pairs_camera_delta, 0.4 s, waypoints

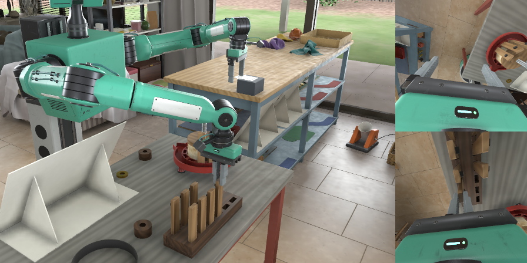R 65 144 1160, -1 91 40, -83 -24 50, 11. L 164 -235 1664, -2 92 40, -44 35 -83, 110. Base. Camera 768, 2 -91 -41

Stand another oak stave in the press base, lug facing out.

R: position x=+2 y=-57 z=-9 rotation rx=+0.5 ry=-14.2 rz=-6.2 grip=-11 | L: position x=+0 y=+0 z=+0 rotation rx=+0.0 ry=+0.0 rz=-0.1 | base forward=+0 left=+0 turn_left=+0.0
